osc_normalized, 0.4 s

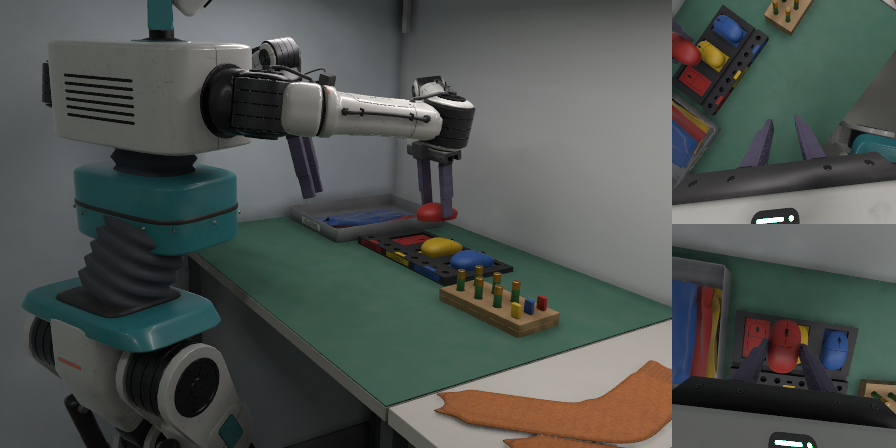R 584 -290 100, 14 -7 -99, -42 -91 0, 57. L 286 -164 177, 8 -25 -97, -94 -34 1, 39. Base. Camera -759 -920 474, 80 53 -27, 56 -83 2

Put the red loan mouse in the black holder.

[0.118, 0.352, -0.159, 0.000, 0.000, 0.000, 0.17, 0.000, 0.000, 0.000, 0.000, 0.000, 0.000, 0.39, 0.000, 0.000, 0.000]
